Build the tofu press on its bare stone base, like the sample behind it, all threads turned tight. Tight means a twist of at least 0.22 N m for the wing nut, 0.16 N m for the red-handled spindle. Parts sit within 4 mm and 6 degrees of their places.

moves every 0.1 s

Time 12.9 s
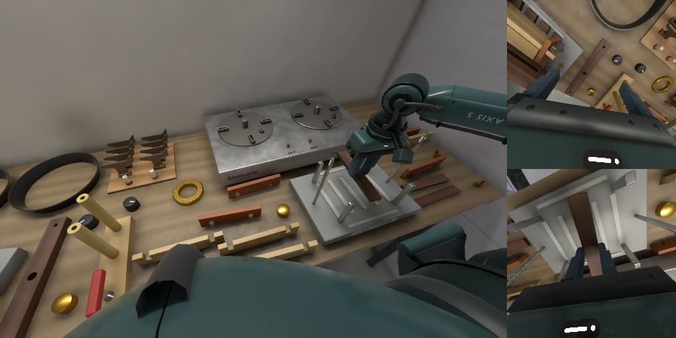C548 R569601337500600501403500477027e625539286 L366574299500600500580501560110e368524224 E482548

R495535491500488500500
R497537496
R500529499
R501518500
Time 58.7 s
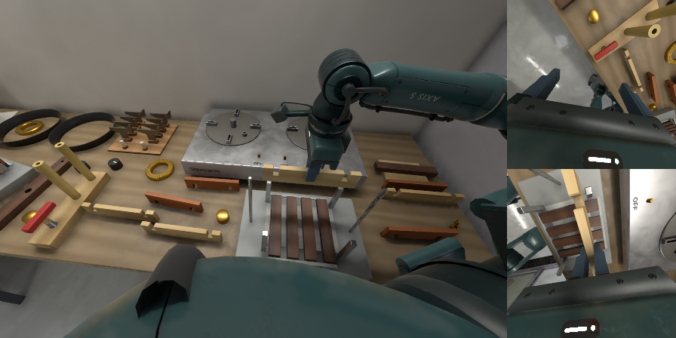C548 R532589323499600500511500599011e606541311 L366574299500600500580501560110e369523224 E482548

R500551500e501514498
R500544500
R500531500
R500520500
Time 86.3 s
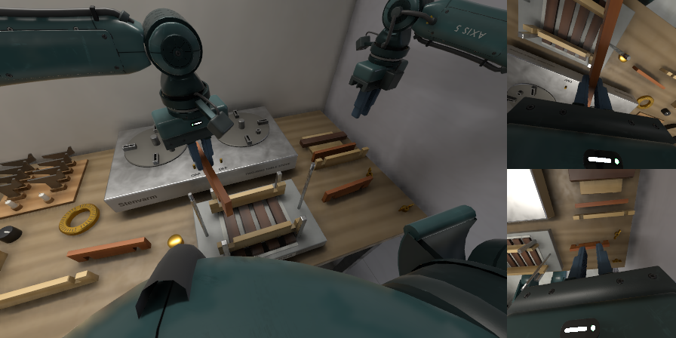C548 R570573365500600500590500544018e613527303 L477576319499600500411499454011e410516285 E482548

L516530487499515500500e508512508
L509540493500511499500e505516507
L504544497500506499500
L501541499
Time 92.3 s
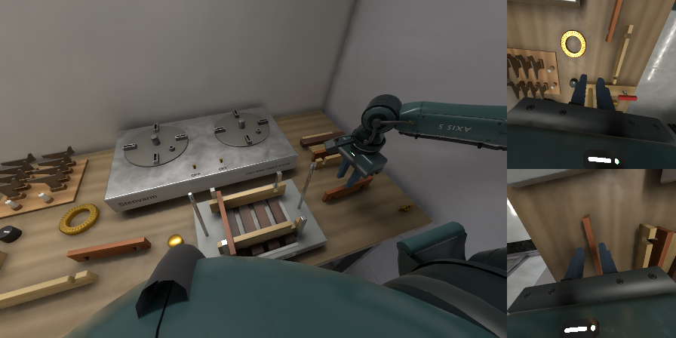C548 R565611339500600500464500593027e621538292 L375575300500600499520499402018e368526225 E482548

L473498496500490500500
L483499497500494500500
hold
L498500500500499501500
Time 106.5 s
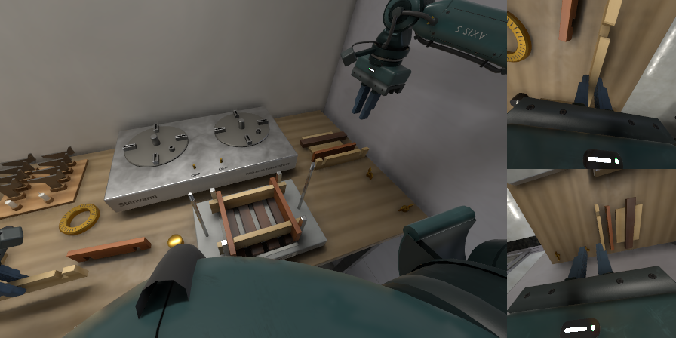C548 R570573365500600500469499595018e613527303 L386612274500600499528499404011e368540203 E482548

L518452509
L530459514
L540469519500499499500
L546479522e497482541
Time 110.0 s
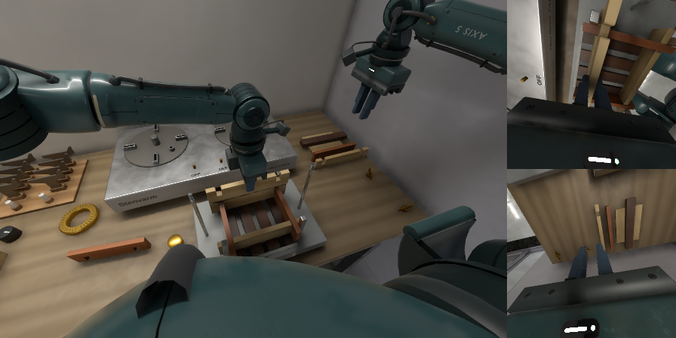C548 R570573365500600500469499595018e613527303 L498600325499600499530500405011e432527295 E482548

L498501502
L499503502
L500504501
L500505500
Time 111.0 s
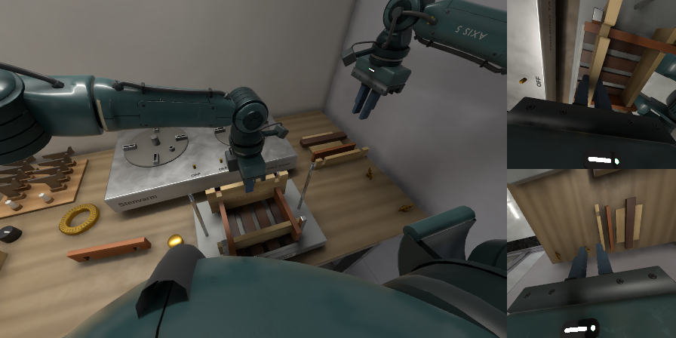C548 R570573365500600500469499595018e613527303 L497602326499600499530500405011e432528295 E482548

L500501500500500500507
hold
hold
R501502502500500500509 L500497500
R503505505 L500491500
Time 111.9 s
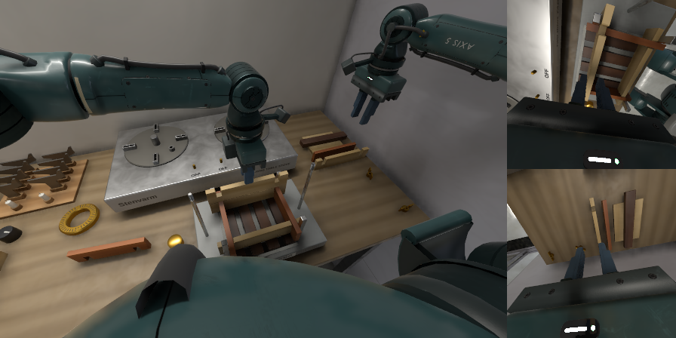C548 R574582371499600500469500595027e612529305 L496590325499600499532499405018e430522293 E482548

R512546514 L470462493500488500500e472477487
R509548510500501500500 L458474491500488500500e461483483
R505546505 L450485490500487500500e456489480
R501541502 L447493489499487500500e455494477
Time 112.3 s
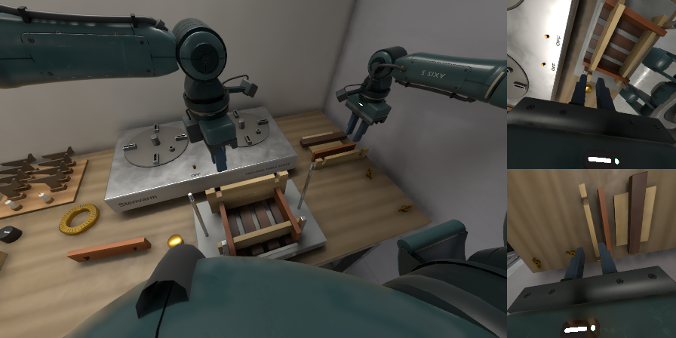C548 R578602375499600499470500595027e610534308 L480578322499600499549500413018e415514286 E482548

R500532500 L447498488499487500500e456498475
R500521500 L447499489500487500500e458499472
R500511500 L447499489500487500500e461500470
R500505500 L446499489500487500500e463503468
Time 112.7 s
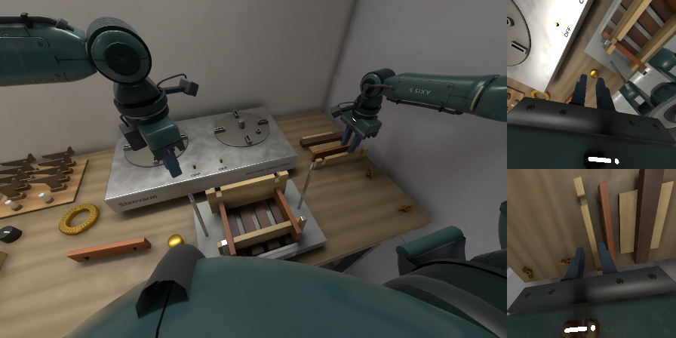C548 R578612375499600500470500595027e609537309 L457577317500600499565499424018e396514274 E482548

L446498489500487501500e466503466
R500500500 L447498488499488501500e469504465
L447498488499488500500e472505464
L446499489500487500500e475505463
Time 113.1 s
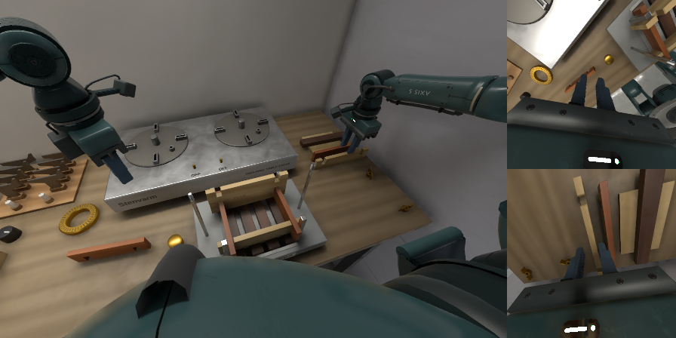C548 R578612375499600500470500595027e609537309 L434576312500600499578499437018e382516259 E482548

L446499489500487501500
L447498489500487501500
L447498489500487500500
L446498489500487500500
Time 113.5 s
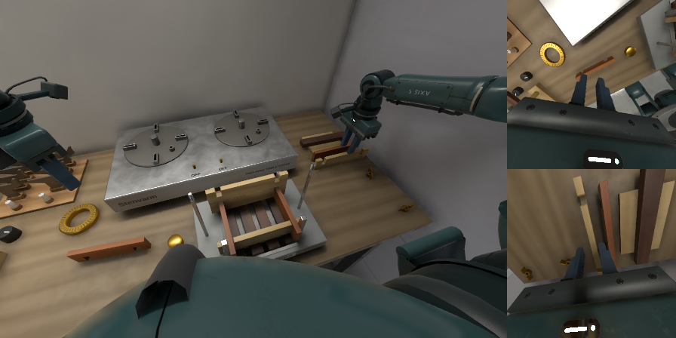C548 R578612375499600500470500595027e609537309 L412576308500600499588499453018e373519243 E482548

L447498488500487500500
L447498489499487501500e492506472
L447499489499487501500e494505475
L447499489500487500500e495507478
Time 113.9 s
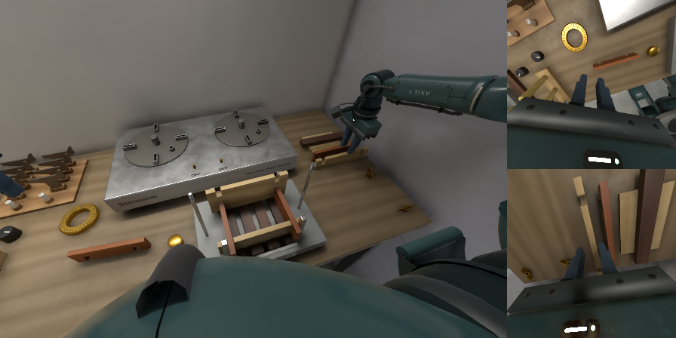C548 R578612375499600500470500595027e609537309 L389575303501600499596499471018e369523231 E482548

L450499489500488500500e496508480
L454499490500489501500e498505486
L464499493500492501500
L476499495500495501500
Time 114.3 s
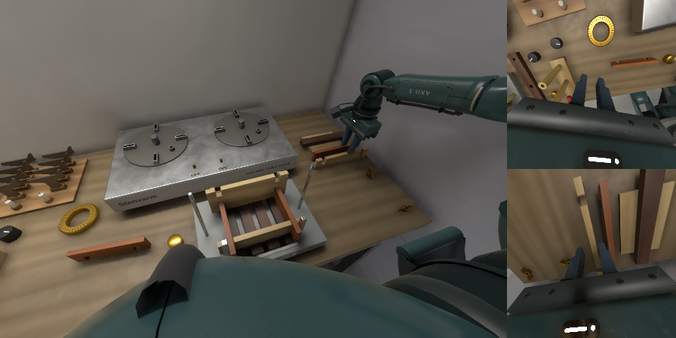C548 R578612375499600500470500595027e609537309 L370574299501600499599499486018e368525224 E482548

L487499497500497500500
hold
hold
hold
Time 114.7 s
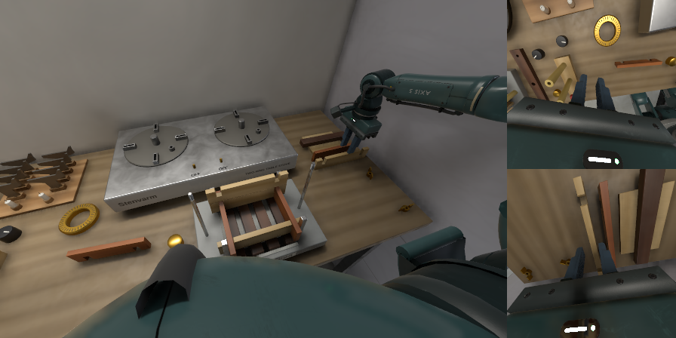C548 R578612375499600500470500595027e609537309 L366574298501600499599499489018e368526224 E482548

hold
R499505500e498499502
R499512500e496499504
R500521500
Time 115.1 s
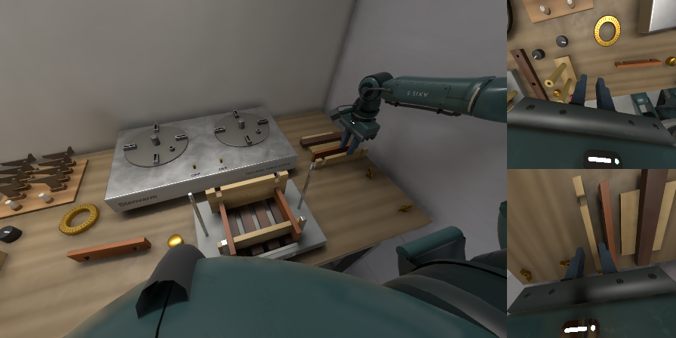C548 R578615375499600500470500595027e608537310 L367574298501600499599499489018e368526224 E482548

R500526500
R500523500 L500500500
R500516500
hold
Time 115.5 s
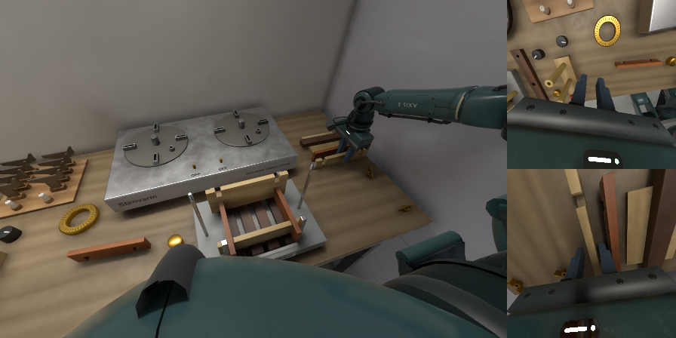C548 R578624375499600500470500595027e606540311 L367574298501600499599499489018e368526224 E482548

hold
R500500500
R500500500500500499473
hold
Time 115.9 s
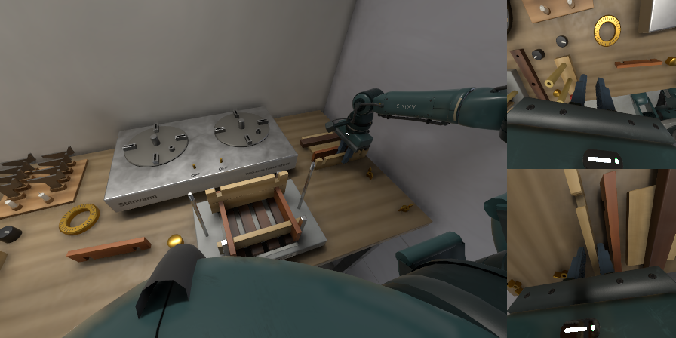C548 R578624375500600500470500595018e606540312 L366574298501600499599499489018e368526224 E482548

R500500500
hold
hold
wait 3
R500494500
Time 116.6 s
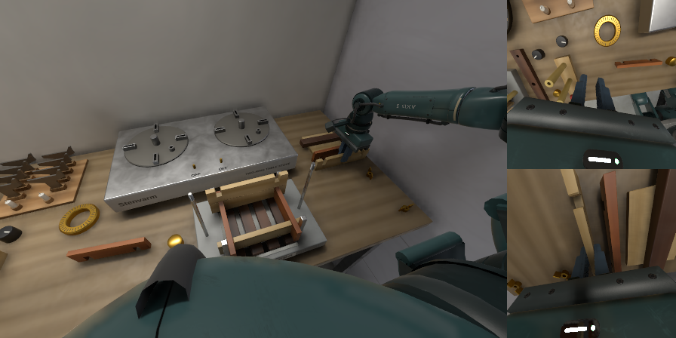C548 R578624375500600500470500595011e606540312 L367574298501600499599499489018e368526224 E482548

R500487500
R500473500
R500461500
R500452500
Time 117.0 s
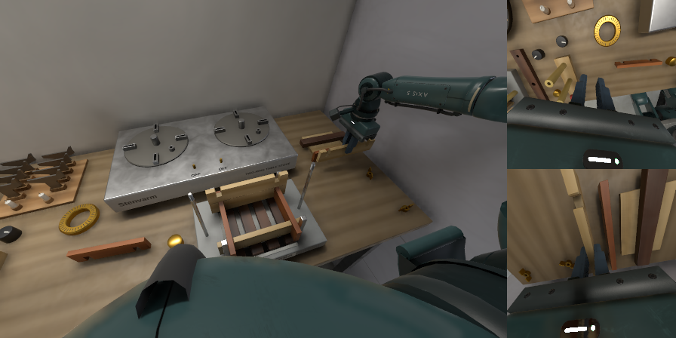C548 R578611375500600500470500595011e608537309 L366574298501600499599499489018e368526224 E482548

R499448499
R496445496
R491447491
R483454483e505486492
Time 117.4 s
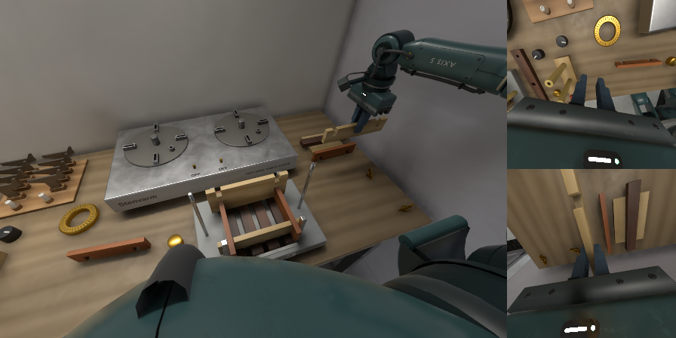C548 R575589372500600500470500595011e611531306 L366574298501600499599499489018e368526224 E482548

R475462475
R468472467
R464480463
R462485462
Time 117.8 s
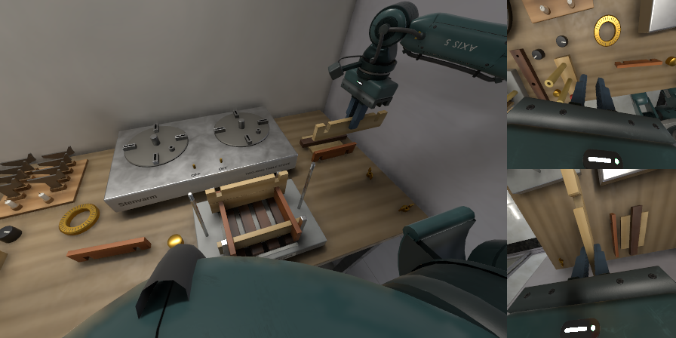C548 R562577358501600501470500595011e613528303 L366574298501600499599499489018e368526224 E482548

R462487462
R462487462e496491503
R461487462e494489505
R461487461e490487508
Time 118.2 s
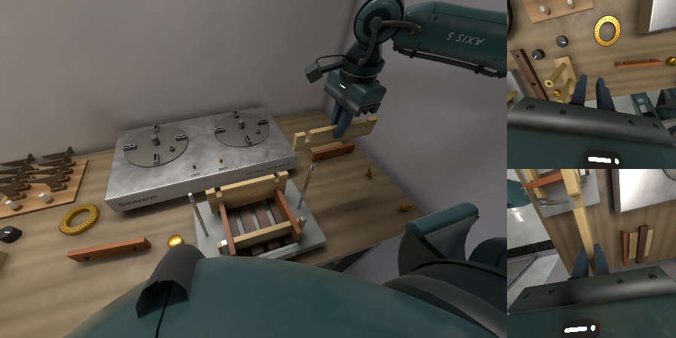C548 R546572342501600501470500595011e611525304 L367574298501600499599499489018e368526224 E482548

R461487461e487486510
R461486462
R462486462
R461486462
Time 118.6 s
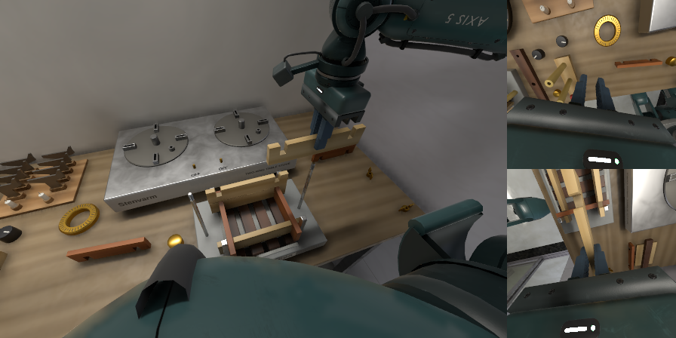C548 R530566325501600500470500595011e604518309 L367574298501600499599499489018e368526224 E482548

R461487461
R461487461e465474514
R462490462e463473512
R464500465e462479512
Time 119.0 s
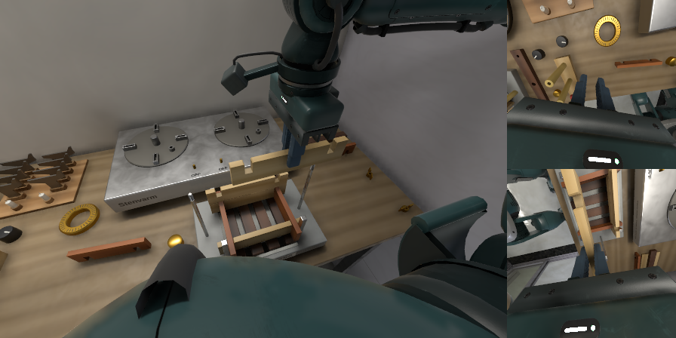C548 R514561309501600501470500595011e591508315 L367574298501600499599499489018e368526224 E482548

R468513468e462486512
R477530478
R486544487
R494553495
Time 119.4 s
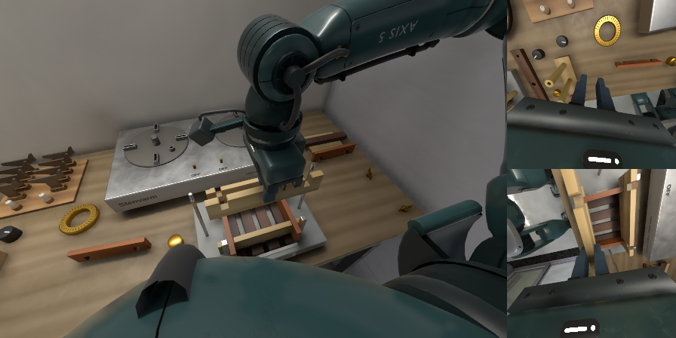C548 R506576301501600500470500595011e577506321 L367574298501600499599499489018e368526224 E482548

R498554499500500500500
R500550500e487519511
R500543500e488518509
R500531500e492515507
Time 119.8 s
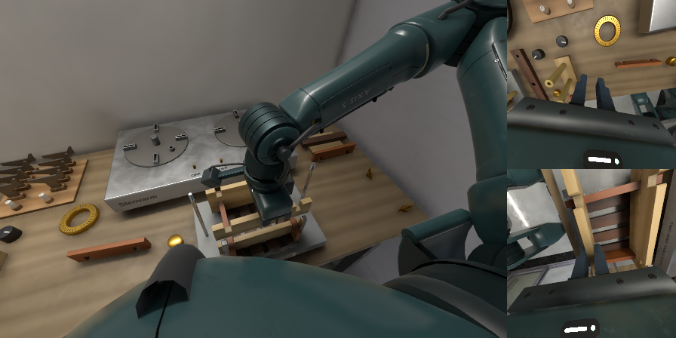C548 R505596300501600500470501595011e572515326 L367574298501600499599499489018e368526224 E482548

R500519500
R500509500
R500504500
hold
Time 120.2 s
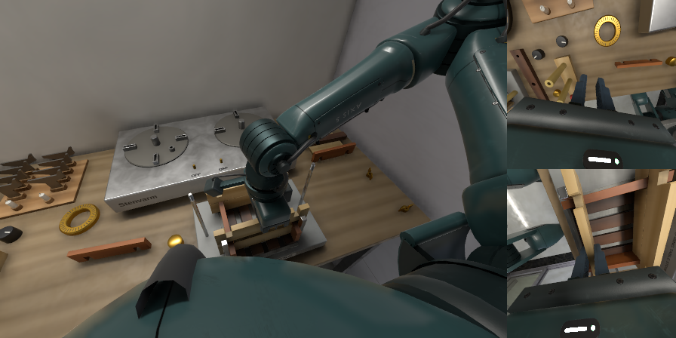C548 R505600300501600500470500595011e570519327 L367575298501600499599499489018e368526224 E482548

hold
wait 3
R500500498
R500502497501500501500
R500504498
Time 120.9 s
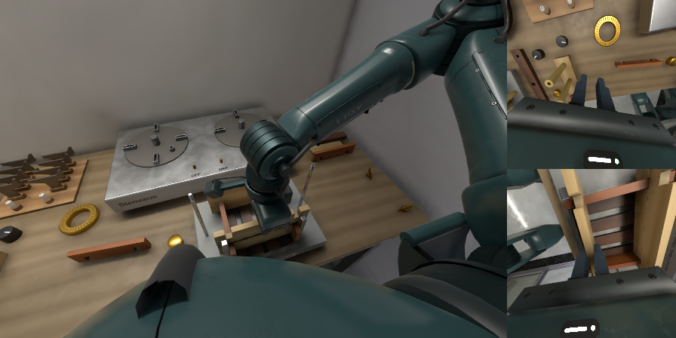C548 R505601300500600501470499595011e570519327 L367575298501600499599499489018e368526224 E482548

R500505499
R500504500
hold
hold
R500500500500500500510
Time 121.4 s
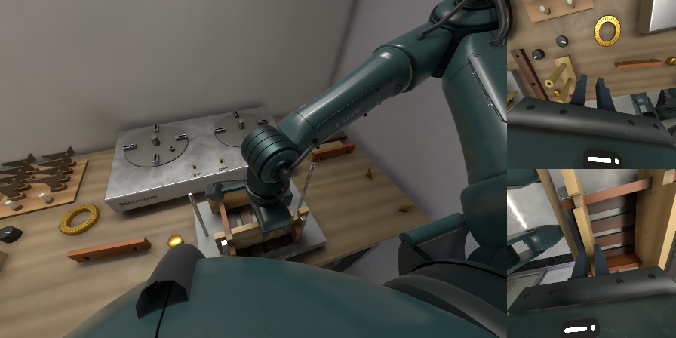C548 R505602300500600501470499595011e570520328 L366575298501600499599499489018e368526224 E482548

R500500500500500500507
hold
hold
R500499500 L500500500500500500509
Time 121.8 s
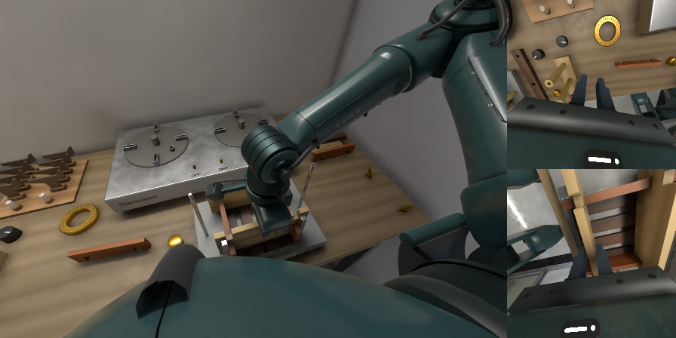C548 R505602300500600501470499595018e570520328 L367575298501600499599499489018e368526224 E482548

R500494500 L502501500500502500500
R500486500 L506502499500504500500
R500473500 L511505499500508500500
R502461501500501500500 L515507498500512500500
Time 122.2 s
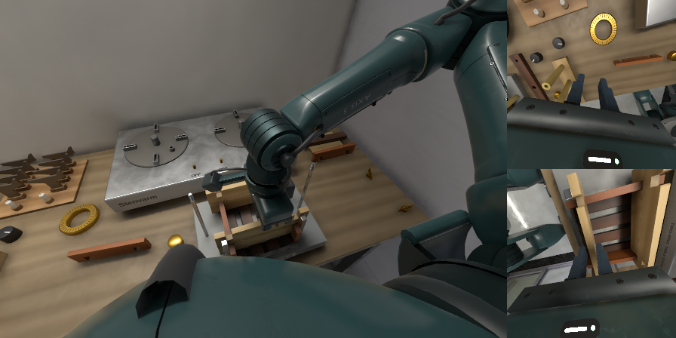C548 R505593300500600501470499595018e572516326 L370576298501600499598499481027e368526223 E482548

R506455505500507500500 L519509497500515500500
R511456511500513500500e526480483 L523509497500517500500
R519463519499517500500e533486480 L524510498500518500500
R526473526499519500500e538497480 L524510498500519500500
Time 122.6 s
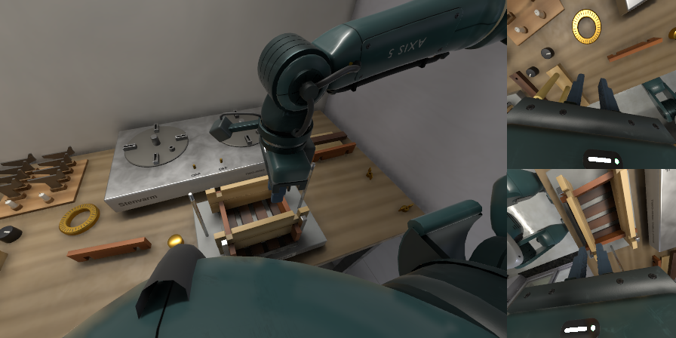C548 R512576306500600500489500599018e583509320 L379580297500600499590499456027e368527223 E482548

R531484531500520499500 L523510497500518500500
R533492534500520499500 L523510497500518500500
R533495534500519500500 L523511497500518500500
R534496534500519500500 L523511498500518500500
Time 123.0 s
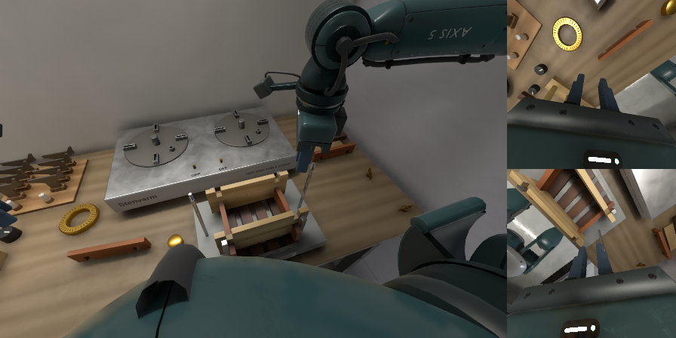C548 R526572320500600500518500598018e599513312 L389584295500600499575499434027e368528224 E482548

R534497535501519500500 L523512498500518500500
R534497535501520499500 L522513497500518499500
R534497535500520499500 L520515497500518499500
R534496534500519500500e513506488 L518518498500518500500e501499507
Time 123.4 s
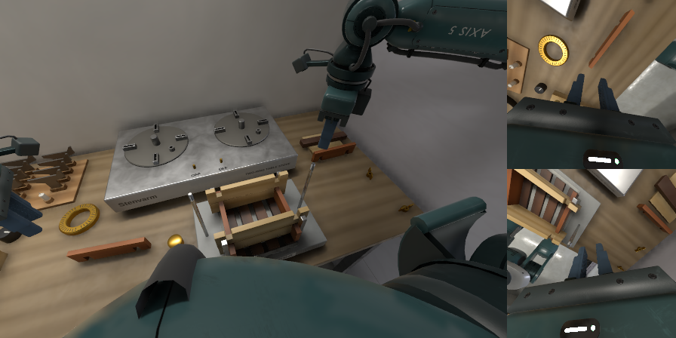C548 R540570335500600500546500589018e609519305 L398590294500600499555499416027e368529226 E482548

R534496534500519500500 L516520499500518500500
R534496535501519499500 L514521498500518500500
R533497534501519499500 L511523498500518500500
R533496534501520500500 L508525499500518500500
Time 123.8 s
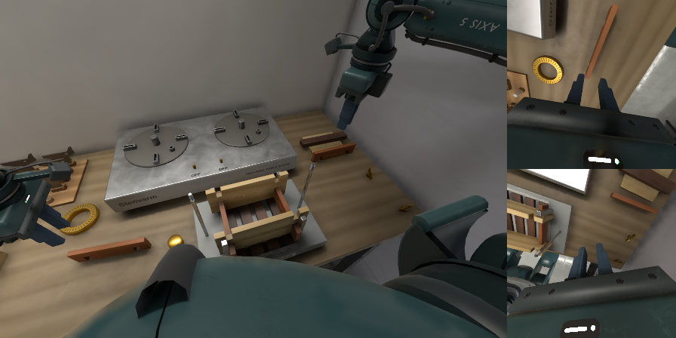C548 R555569350500600500569500572018e612522302 L404600293500600499530499405027e368530229 E482548

R534496534500520500500 L505527500500513500500
R533497534500519500500 L504529500500508500500
R527503529500517499500 L502524500
R521510522501514499500 L500517499
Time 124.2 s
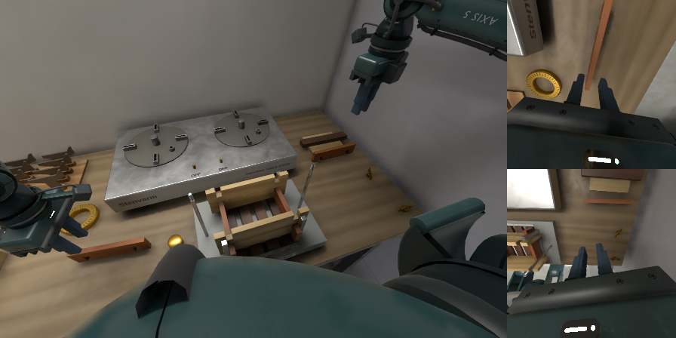C548 R567569363500600499586500551018e612523302 L405611293500600499520499402027e368534232 E482548

R513513513501509500500 L499509500
R506513506501504500500e500500500
R501508501 L500500500
hold
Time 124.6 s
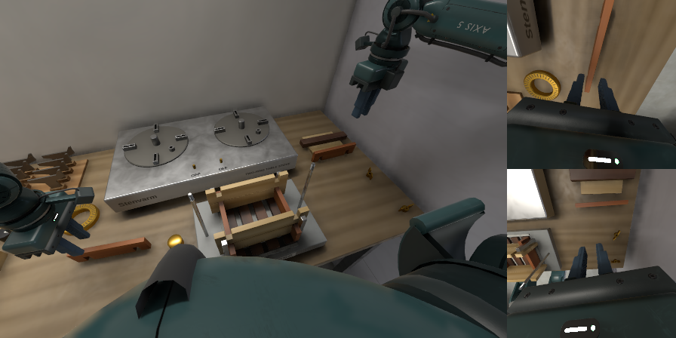C548 R570573365500600500589499546018e612523303 L405612293500600499520499402027e368535232 E482548

R500500500500500500500 L500500500
hold
hold
L500505500
